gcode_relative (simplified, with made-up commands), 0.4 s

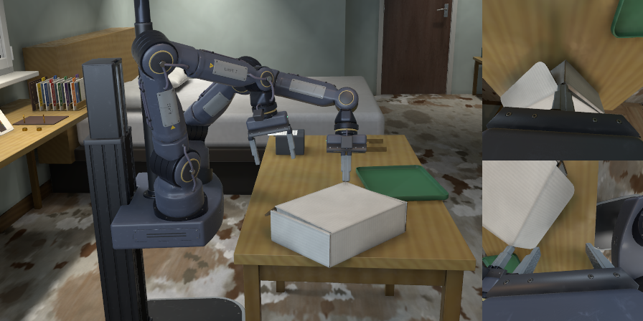R 338 -175 177, 18 -2 -98, -97 14 -18, 90. L 539 -165 106, -6 -41 -91, 99 -13 -1, 0. Base. Camera 256 -1703 643, -1 96 -30, 100 0 -4

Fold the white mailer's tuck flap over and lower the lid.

T1 G91 G1 X-0.9 Y1.4 Z0.7
T2 G91 G1 X-11.2 Y-25.5 Z-25.9 A0.3 B-0.1 C0.1 S0.0
M100 (base) 0.0 0.1 0.0
